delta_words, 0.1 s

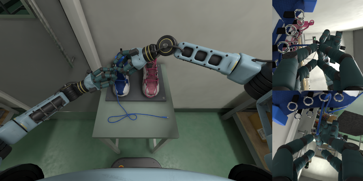R -76 362 376, -85 52 9, 7 27 -96, 14, tips 19 -15 131, 19 15 131, -19 16 131, -19 -15 131. L -108 400 364, 92 -26 30, -24 -97 -9, 0, tips 19 9 131, 19 -7 132, -19 -8 131, -19 5 131. Base. Head 0 55. Camera 1371, 0 83 56, 100 0 0

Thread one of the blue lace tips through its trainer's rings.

R left 7 down 5 away 1 tipaway 0 close 1t500500500i500500500m500500500r500500500 L right 0 tipaway 0t500496498i500507497m500505498r500494497 B500500500
